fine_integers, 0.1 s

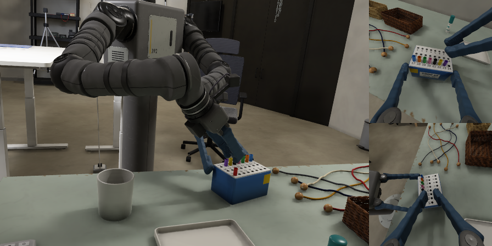R 623 -389 115, 28 62 -73, 91 -42 0, 16. L 592 -330 59, 74 -34 -57, -42 -91 0, 119. Camera 887 -1040 372, -51 82 -27, 83 54 8
62278,-38878,11522,-21871,-13994,-8674,1591,59156,-32965,5949,25629,-5641,13342,11899

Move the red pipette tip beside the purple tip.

64121,-40440,10860,-21932,-14050,-8639,1591,59166,-32964,5947,25620,-5636,13330,10800
